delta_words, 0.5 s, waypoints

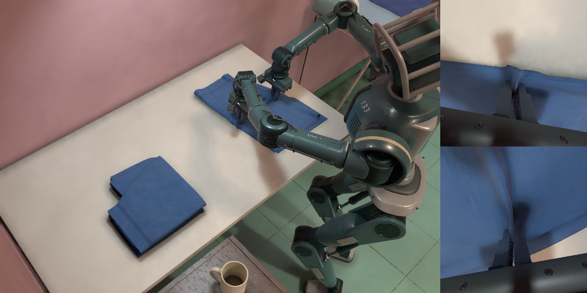R 264 1249 1319, 0 100 0, -68 0 74, 5. L 121 1249 1186, -1 100 0, -67 -1 74, 8. Base. Camera 2107, 2 77 64, 100 -3 0

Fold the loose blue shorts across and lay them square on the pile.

R up 7 open 20 L down 2 near 1 tipaway 0 close 2
